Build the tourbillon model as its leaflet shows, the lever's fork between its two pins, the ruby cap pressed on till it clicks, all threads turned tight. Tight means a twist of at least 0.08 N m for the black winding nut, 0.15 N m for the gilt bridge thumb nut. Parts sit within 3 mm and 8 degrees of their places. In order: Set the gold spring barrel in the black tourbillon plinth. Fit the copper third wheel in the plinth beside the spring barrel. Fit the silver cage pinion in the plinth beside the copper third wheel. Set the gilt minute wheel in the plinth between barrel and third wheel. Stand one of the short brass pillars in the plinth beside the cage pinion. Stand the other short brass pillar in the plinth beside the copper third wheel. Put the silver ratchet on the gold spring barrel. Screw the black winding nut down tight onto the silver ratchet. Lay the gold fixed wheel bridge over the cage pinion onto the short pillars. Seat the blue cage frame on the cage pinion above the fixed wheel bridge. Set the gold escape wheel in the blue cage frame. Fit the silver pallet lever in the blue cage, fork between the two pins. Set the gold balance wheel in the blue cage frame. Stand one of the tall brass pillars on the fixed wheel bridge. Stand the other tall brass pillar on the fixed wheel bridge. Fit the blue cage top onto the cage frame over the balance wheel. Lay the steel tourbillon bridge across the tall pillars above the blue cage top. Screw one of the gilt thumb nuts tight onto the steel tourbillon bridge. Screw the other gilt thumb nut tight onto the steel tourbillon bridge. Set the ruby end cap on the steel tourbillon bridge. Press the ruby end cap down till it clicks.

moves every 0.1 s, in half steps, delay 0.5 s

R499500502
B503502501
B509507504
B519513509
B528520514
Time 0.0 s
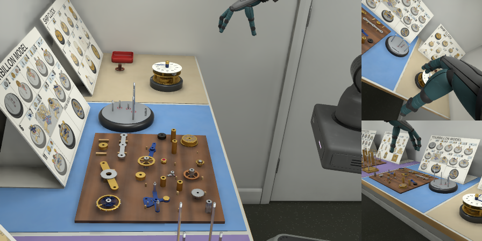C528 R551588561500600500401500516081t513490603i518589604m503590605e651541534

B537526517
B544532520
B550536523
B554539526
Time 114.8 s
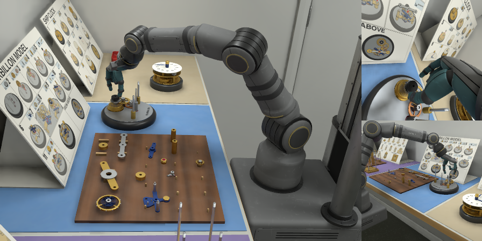C528 R460635541500600499442500581026t513513604i513566605m506537562e542579478

R499522502500532500500
R499526502
R501524503500512500500
hold
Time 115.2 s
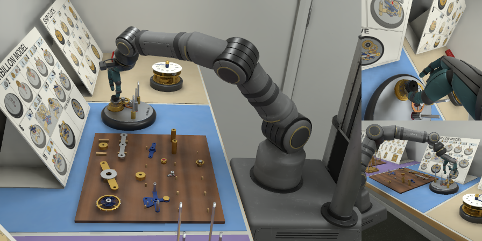C528 R460635541500600500460500592026t513513604i513566605m506537562e538583476

hold
R500502500
hold
hold
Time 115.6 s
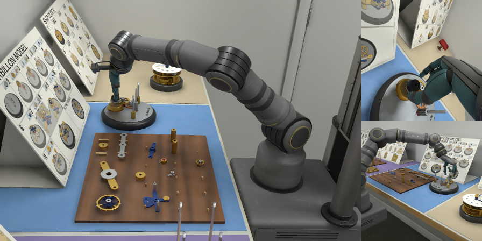C528 R459638541500600500477500597026t513513604i513566605m506537562e534587474

R500500500498454499500
R500500500498410499500
R502500501498382499500
R502500501499378502500
R498498499501388503500
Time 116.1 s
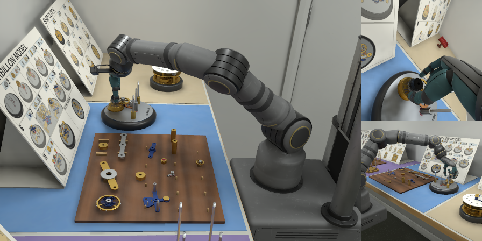C528 R460640541500600500479500598026t513513604i513566605m506537562e534588473

R498494499503398504500
R498492499501402503500
R499494502501400503500
R499494502499392502500
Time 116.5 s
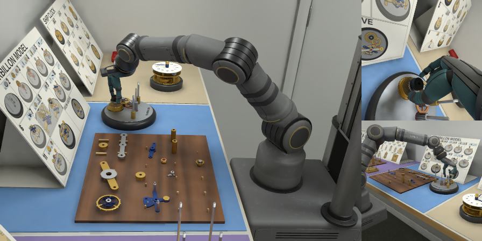C528 R460641541501600499447502585026t513513604i513566605m506537562e540581478

R499496502498388504500
R499496502498414504500
hold
R499498502498476504500
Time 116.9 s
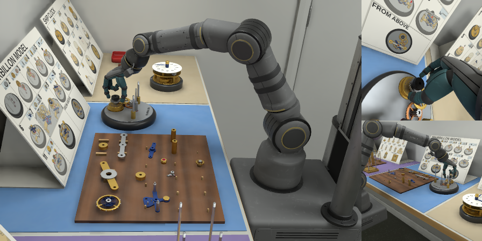C528 R460641541501600500410501543026t513513604i513566605m506537562e548574492

hold
hold
hold
hold
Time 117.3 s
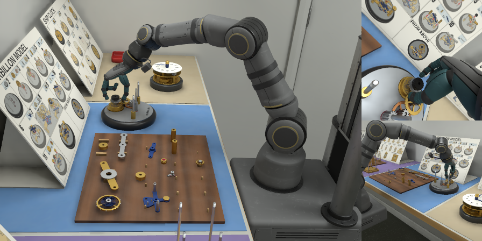C528 R460640541501600501401501485026t513513604i513566605m506537562e547577504

Rt500502500i500497500
R501500498t500504500i500495500
R499500497
Rt500504500i500495500
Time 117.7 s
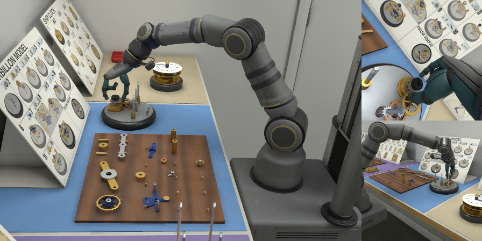C528 R459640541500600500402500478026t513513604i513566605m506537562e546577504

Rt500503500i500495500
Rt500503500i500495500
Rt500503500i500495500
Rt500503500i500495500
Rt500503500i500495500
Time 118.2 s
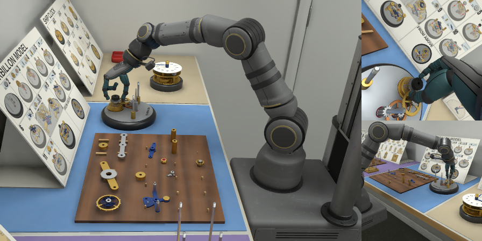C528 R460640541500600500402500478021t513516604i513562605m506537562e546577504

Rt500503501i500500499
Rt500503500i501494499
Rt501513496i503485495m500500498
Rt502522492i504476490m500500497
